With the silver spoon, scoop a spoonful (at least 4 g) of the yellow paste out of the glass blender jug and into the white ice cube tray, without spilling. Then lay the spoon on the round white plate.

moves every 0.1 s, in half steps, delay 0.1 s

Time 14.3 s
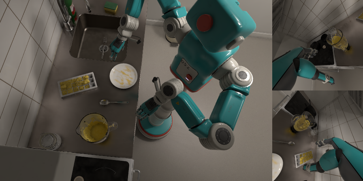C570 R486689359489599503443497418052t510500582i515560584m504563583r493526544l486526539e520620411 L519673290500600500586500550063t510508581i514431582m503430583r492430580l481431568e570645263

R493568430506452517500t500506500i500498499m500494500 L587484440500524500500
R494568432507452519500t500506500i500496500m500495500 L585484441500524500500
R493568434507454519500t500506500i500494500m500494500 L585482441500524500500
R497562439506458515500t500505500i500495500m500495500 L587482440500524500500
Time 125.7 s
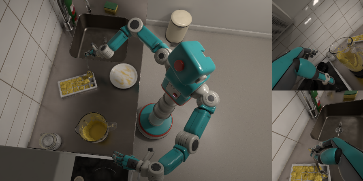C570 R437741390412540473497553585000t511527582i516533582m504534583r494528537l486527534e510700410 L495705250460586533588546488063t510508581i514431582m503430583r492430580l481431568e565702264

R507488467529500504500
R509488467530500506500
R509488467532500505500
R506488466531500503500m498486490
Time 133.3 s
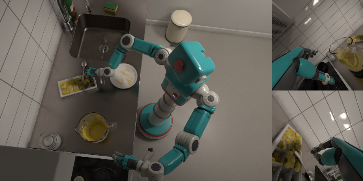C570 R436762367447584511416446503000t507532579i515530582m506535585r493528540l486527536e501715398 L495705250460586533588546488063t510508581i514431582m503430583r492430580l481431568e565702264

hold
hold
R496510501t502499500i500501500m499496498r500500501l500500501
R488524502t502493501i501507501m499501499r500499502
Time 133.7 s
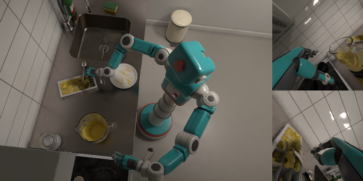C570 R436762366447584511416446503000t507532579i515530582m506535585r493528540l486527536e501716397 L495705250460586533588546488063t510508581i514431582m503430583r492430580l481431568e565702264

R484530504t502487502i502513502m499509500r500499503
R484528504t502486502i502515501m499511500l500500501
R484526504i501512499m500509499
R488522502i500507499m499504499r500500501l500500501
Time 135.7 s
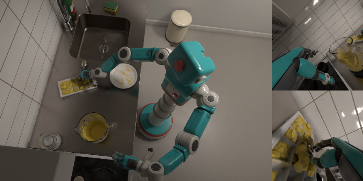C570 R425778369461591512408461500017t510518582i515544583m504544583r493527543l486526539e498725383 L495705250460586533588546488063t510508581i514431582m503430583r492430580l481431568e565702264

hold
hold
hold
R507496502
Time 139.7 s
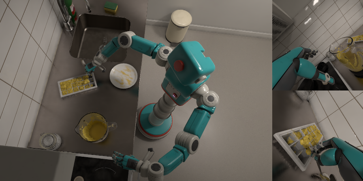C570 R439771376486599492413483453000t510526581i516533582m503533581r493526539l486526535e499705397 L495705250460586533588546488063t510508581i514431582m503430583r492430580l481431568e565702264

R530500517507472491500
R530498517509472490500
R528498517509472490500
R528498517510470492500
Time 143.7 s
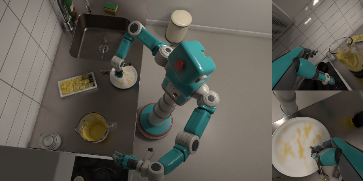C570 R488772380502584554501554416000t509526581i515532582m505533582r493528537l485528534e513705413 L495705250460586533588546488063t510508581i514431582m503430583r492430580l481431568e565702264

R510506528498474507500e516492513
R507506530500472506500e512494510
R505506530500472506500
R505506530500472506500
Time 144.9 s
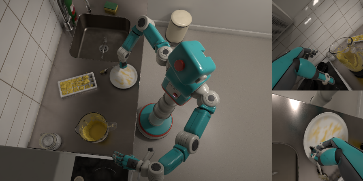C570 R487777399460580545542560431000t510526581i515532582m505533582r493528537l485528534e523703419 L495705250460586533588546488063t510508581i514431582m503430583r492430580l481431568e565702264

R493502526507472506500
R491502527505472507500
R492504524505474507500
R491504522507476508500
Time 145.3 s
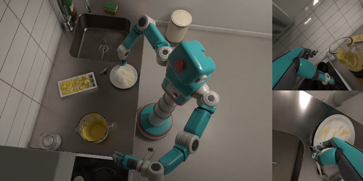C570 R485778404448576538552564443000t510526581i515532582m505533582r493528537l485528534e524702419 L495705250460586533588546488063t510508581i514431582m503430583r492430580l481431568e565702264

R489504521508476510500
R488504519509474512500e501506497
R487504518509474512500e502506499
R485504518507476512500e502506499
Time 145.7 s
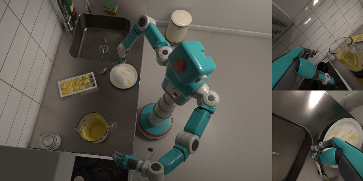C570 R481779409436570532556571458000t510526581i515532582m505533582r493528537l485528534e524702419 L495706250460586533588546488063t510508581i514431582m503430583r492430580l481431568e565702264

R486504520507476512500e497502499
R486504520507476512500e499504498
R487504518507476512500e495504498
R485504516507476512500
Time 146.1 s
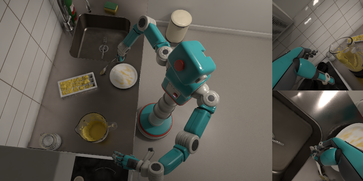C570 R477780412425562522556578471000t510526581i515532582m505533582r493528537l485528534e524703419 L495705250460586533588546488063t510508581i514431582m503430583r492430580l481431568e565701264

R482506515505476513500
R481506513503476514500
R481506513501476515500
R480506514501476515500
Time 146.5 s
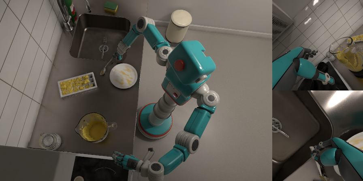C570 R473781415416554510552584484000t510526581i515532582m505533582r493528537l485528534e521703418 L495705250460586533588546488063t510508581i514431582m503430583r492430580l481431568e565701264

R478506517499478515500e457496476
R480508514497480516500e448500470
R486514507491482516500
R488514507486486520500
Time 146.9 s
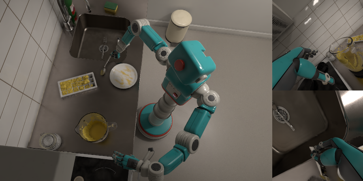C570 R468783418410544495544589490000t510526581i515532582m505533582r493528537l485528534e513704413 L495705250460586533588546488063t510508581i514431582m503430583r492430580l481431568e565701264

R489514506482488521500e477538472
R489514506484488519500e482546475
R491514505487490516500i497488493m498489492e492548479
R494514502490494512500
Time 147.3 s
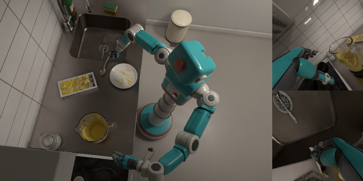C570 R465786419406530482533593483000t510526581i515532582m505533582r493528537l485528534e509713408 L495705250460586533588546488063t510508581i514431582m503430583r492430580l481431568e565701264

R498514501494496507500
R502514499497498503500
R504510500
hold
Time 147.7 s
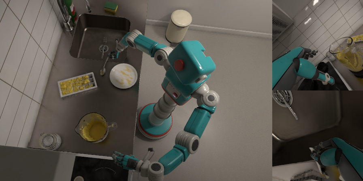C570 R464790419406525478529593480000t510526581i514532582m504533581r493528537l485528534e509719405 L495705250460586533588546488063t510508581i514431582m503430583r492430580l481431568e565701264

hold
hold
Rt502511496i499494497m499495497
R504498499t499500500i500499500m500499500
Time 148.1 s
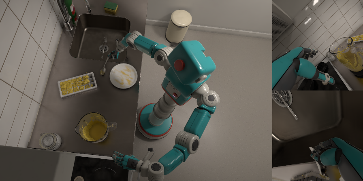C570 R464790419406525478529594480000t510526581i514532582m504533581r493528537l485528534e509719405 L495705250460586533588546488063t510508581i514431582m503430583r492430580l481431568e565701264

R504498499500502500500t500498500i500502500m500502500
Rt500496500i500504500m501504500
R502498499500500500500
Ri500503500m500503500
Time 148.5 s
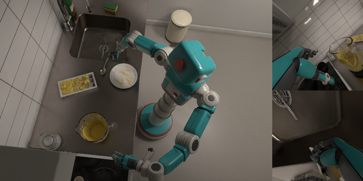C570 R464790419405525479529593480004t509522582i515535582m504536582r493528537l485528534e509719405 L495705250460586533588546488063t510508581i514431582m503430583r492430580l481431568e565701264

Rt501500500
Rt500499500i500504500m500504500r500500501l500500501
Rt500498500i500505500m500504500l500499502
Ri501504501m500504501r500499504l501498503
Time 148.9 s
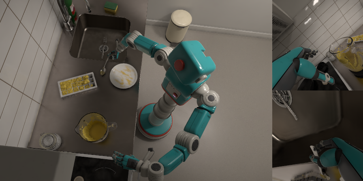C570 R464790419406525479529593480008t510521582i515538582m504539582r493528537l485528534e509719405 L495705250460586533588546488063t510508581i514431582m503430583r492430580l481431568e565701264

Ri501503501r500499502l501499503
Rl500500502
Rt500499501r500500501l500500502
Rm500501500
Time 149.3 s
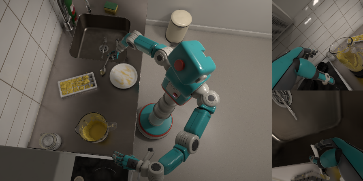C570 R464790419406525479529593480014t510519582i516543583m504543583r494527540l486526538e509719405 L495705250460586533588546488063t510508581i514431582m503430583r492430580l481431568e565701264

Rr500500501
Rr500500501
Rr500500501
Rr500500501
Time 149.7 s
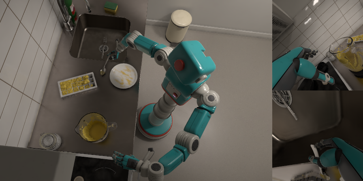C570 R464790419406525479529593480015t510518583i516543583m504543583r494527542l486526539e509719405 L495705250460586533588546488063t510508581i514431582m503430583r492430580l481431568e565701264

Rr500500501
R506500498
R506502500r500500501
R508502505499494503500
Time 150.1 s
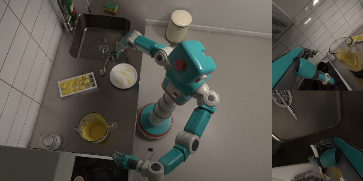C570 R464790419406525479529593480015t510518583i516543583m504544583r494527543l486526539e509719405 L495705250460586533588546488063t510508581i514431582m503430583r492430580l481431568e565701264

R512502508497490503500e514520503
R511500507
hold
R504498499
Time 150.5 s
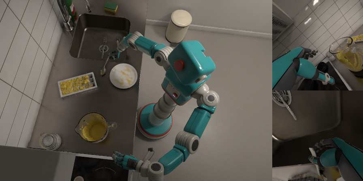C570 R466791420406524474529594480015t510518583i516543583m504544583r494527543l486526539e511722406 L495705250460586533588546488063t510508581i514431582m503430583r492430580l481431568e565702264

hold
hold
R504498499500498500500
R504498499497496499500t500507500i500494500m500495500
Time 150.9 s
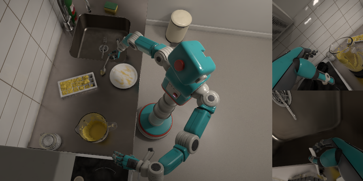C570 R466791420406524474529594480015t510518583i516543583m504544583r494527543l486526539e511722406 L495705250460586533588546488063t510508581i514431582m503430583r492430580l481431568e565701264

hold
Rt500507499i500493499m500495500
Rt500507499i500493499m500495500
Rm500495500
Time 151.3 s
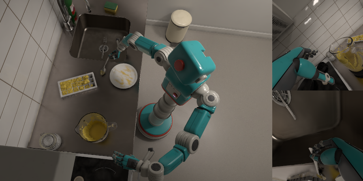C570 R466791420407524473530593479002t510525582i516536583m504538583r494527543l486526539e511722406 L495705250460586533588546488063t510508581i514431582m503430583r492430580l481431568e565702264

Rt500502500i500499500m500495500
Rt501508497i498497498m500497498
Rt503518491i497492496m499494495r500500498l500500499
Rt504526485i497488494m499490493l500500498
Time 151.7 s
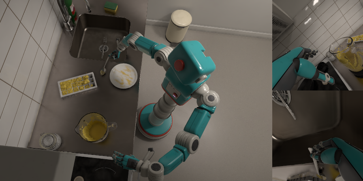C570 R466791420407524473530593479000t509526582i516535583m505536583r494527543l486526539e511722406 L495705250460586533588546488063t510508581i514431582m503430583r492430580l481431568e565701264

Rt504526485i497487494m499489493l501500498
Rt504524486r500500498
Rt505524486i498486493l501500498
Rr500500498
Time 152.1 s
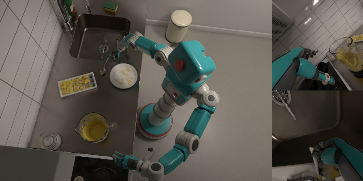C570 R466791420407524473530593479000t508528582i515535583m502536582r494527541l486526537e511722406 L495705250460586533588546488063t510508581i514431582m503430583r492430580l481431568e565701264

Rr500500498
hold
hold
R504500499501500502500t502513494i498493497m501494497
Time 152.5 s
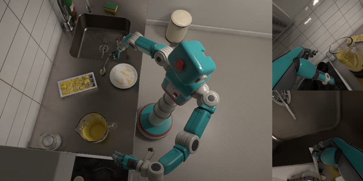C570 R466791420407524473530593479000t509528582i516534583m502536582r494527539l487526535e511722406 L495705250460586533588546488063t510508581i514431582m503430583r492430580l481431568e565702264

R502500499503500501500t500501500i499500500m500499500r500500501
Rt500498500i500502500m499502500
Rt500497500i500504500m499504500
R504498500t500494500i500507500m500507500r500500501l500500501
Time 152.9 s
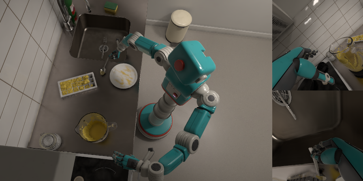C570 R466791420407524473530593480001t508525582i516536583m502537582r494527540l487526535e511722406 L495705250460586533588546488063t510508581i514431582m503430583r492430580l481431568e565701264

Rt501494500m501504500
Rt501496500i500503500m502502500r500500503
Rt501497500i500502500m501501500l500500501
Rm501501500
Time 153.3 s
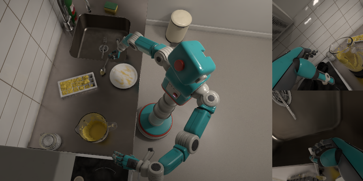C570 R466791420407524473530593480012t509520582i516542583m503542582r494527542l486526536e511722406 L495705250460586533588546488063t510508581i514431582m503430583r492430580l481431568e565702264

R502498499501500502500r500500501l500500501
R502498499503502508500l500500501
R504500499505504513500l500500501
R504500499506506515500l500500501
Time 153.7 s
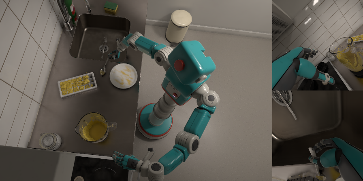C570 R466791420406521474526595481015t510518582i516543583m504543582r494527543l486526538e511722406 L495705250460586533588546488063t510508581i514431582m503430583r492430580l481431568e565702264

R502500499506506515500l500500501
R502500499503504509500l500500501
hold
hold
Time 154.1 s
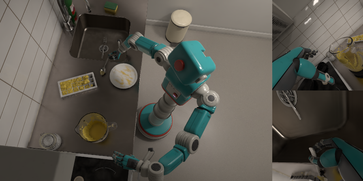C570 R466791420403514478518597484015t510518582i516543583m504543582r494527543l486526539e512723406 L495705250460586533588546488063t510508581i514431582m503430583r492430580l481431568e565701264

R504500499502502512500
R502502499504502522500
R502502499505502524500
R502502499505504524500
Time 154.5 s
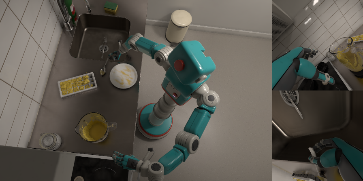C570 R465791420402505479508599485015t510518582i516543583m504543582r494527543l486526539e513727405 L495705250460586533588546488063t510508581i514431582m503430583r492430580l481431568e565702264

hold
hold
R502498499501500502500
Rt500505500i500495500m500495500
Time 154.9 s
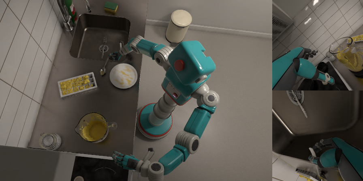C570 R465791420402497481499599487015t510518582i516543583m504543582r494527543l486526539e515729404 L495705250460586533588546488063t510508581i514431582m503430583r492430580l481431568e565701264

hold
Rt500506500i500494500m500495500
Rt500505500i500494500m500495500
Rt500505500i500494500m500495500
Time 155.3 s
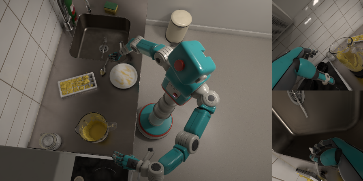C570 R465791420402496481499599487004t510524582i516537583m504538583r494527543l486526539e515729404 L495705250460586533588546488063t510508581i514431582m503430583r492430580l481431568e565701264

Rm500495500
Rt501509497i498496498m500498498
Rt502519491i497492496m499494495r499500499l500500499
Rt504527484i497489494m499490492r499500498l500500498
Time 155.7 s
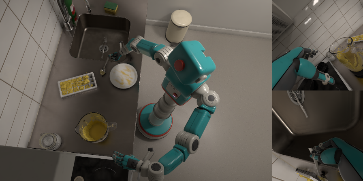C570 R465791420402496481499599487000t509525583i515533583m504535583r494527543l486526539e515729404 L495705250460586533588546488063t510508581i514431582m503430583r492430580l481431568e565701264

Rr500500498l501500498
Rt505526485i497486493m500489494r500500498
Rr500500498l501500498
Rt504524486
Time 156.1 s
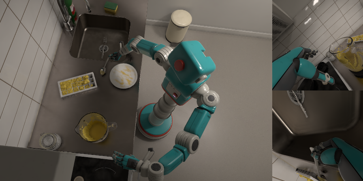C570 R465791420402496481499599487000t509528582i514535583m503535582r494527541l486526537e515729404 L495705250460586533588546488063t510508581i514431582m503430583r492430580l481431568e565701264

hold
Rt504525485r500500498l500500499
hold
hold
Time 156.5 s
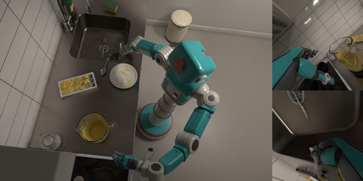C570 R465791420402496481499599487000t509527582i516534583m503534582r493526539l486526535e515729404 L495705250460586533588546488063t510508581i514431582m503430583r492430580l481431568e565701264

hold
R503484501508498499500
R501470504518498497500
R500460504525496497500
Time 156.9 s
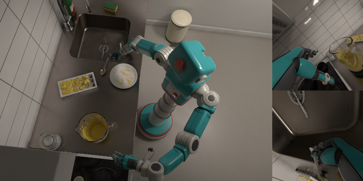C570 R465790420402497480499599490000t509527582i516534583m503534582r494526538l486526535e514727405 L495705250460586533588546488063t510508581i514431582m503430583r492430580l481431568e565701264

R499454503528494496500
R496450495528492496500m500488492r500501499l500501499
R491448488528490496500
R487448483528490496500
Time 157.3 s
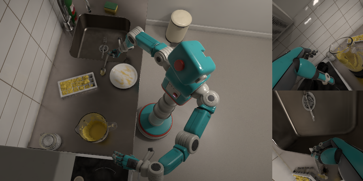C570 R464780420403505475502599512000t509527582i516533583m503535582r494527538l486526534e511709410 L495705250460586533588546488063t510508581i514431582m503430583r492430580l481431568e565702264

R486448480526488497500
R485448471521484499500
R485446465515480501500
R480440456513476501500
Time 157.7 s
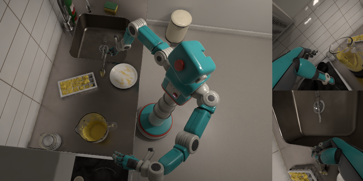C570 R461771415406512469503596528000t508528582i516533583m504535583r494527537l486527534e512700412 L495705250460586533588546488063t510508581i514431582m503430583r492430580l481431568e565702264

R477436451511474502500t506525486i496488494m499486491r500501500l500501500
R478434446511472502500
R476432447512472504500t508525486i497490495m499485491
R473436444510472503500
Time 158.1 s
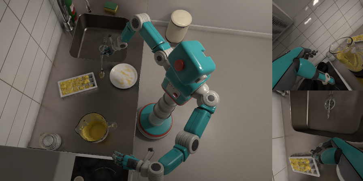C570 R455756403414515451495592538000t506528582i515530582m505536583r494528537l486528534e516689413 L495705250460586533588546488063t510508581i514431582m503430583r492430580l481431568e565702264

R471442440507470502500t510525485i498493496m498484490
R469452439505470502500
R466458436503470503500
R463464435501468502500t511525485i499491495
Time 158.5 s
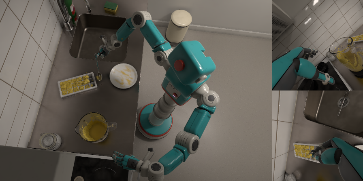C570 R449746392424517437486590541000t506528582i514531582m504536583r494528537l486528534e516686413 L495705250460586533588546488063t510508581i514431582m503430583r492430580l481431568e565702264

R463468435500468500500
R462468433500470500500
R462470431500470500500
R462468431498470501500
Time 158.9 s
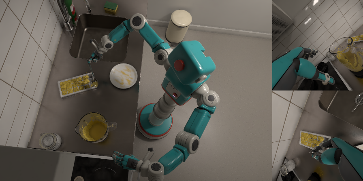C570 R439738375443518420476590537000t507527582i514531582m505536583r494528537l486528534e510697411 L495705250460586533588546488063t510508581i514431582m503430583r492430580l481431568e565702264

R464464432499470503500
R472456436501474502500
R481446439503480501500t511525485i498491496m498483489
R492434445503488501500
